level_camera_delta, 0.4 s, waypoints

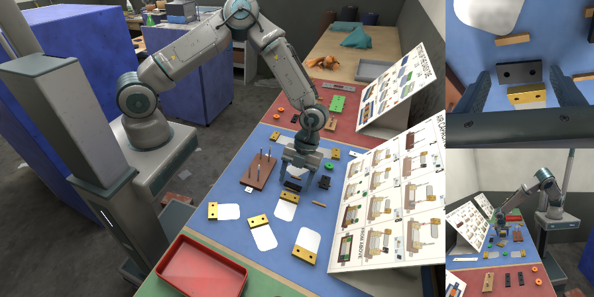R 204 564 465, -17 95 -26, 83 0 -55, 72. Base. Camera 588, -4 66 75, 100 5 0

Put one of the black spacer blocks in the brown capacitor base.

R499507499500500500500 B500500500
